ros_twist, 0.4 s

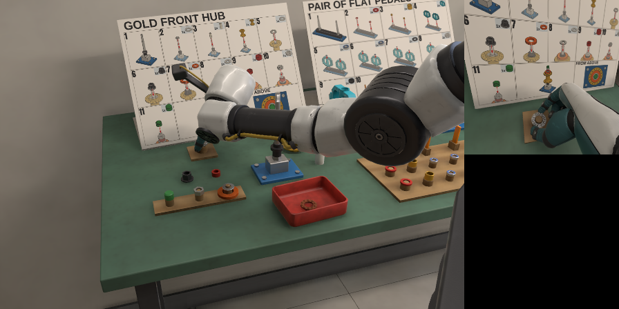R 639 -434 24, 44 11 -89, 24 -97 0, 14, tips 15 25 125, 15 66 126, 6 43 74, -10 40 66, -21 39 59. Base. Camera 164 245 458, 44 -75 -50, -87 -49 -4

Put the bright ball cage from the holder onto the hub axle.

twist: {linear: {x: 0.001, y: 0.000, z: 0.114}, angular: {x: 0.00, y: 0.00, z: 0.02}}
gripper: {position: 0.000}
thumb: {thumb_x: 0.002, thumb_y: 0.018, thumb_z: -0.005}
index: {index_x: 0.004, index_y: -0.015, index_z: -0.004}
middle: {middle_x: 0.001, middle_y: 0.000, middle_z: -0.011}
ring: {ring_x: 0.000, ring_y: 0.000, ring_z: -0.013}
little: {little_x: 0.002, little_y: 0.003, little_z: -0.011}
cmd_vel: {linear: {x: 0.000, y: 0.000}, angular: {z: 0.000}}
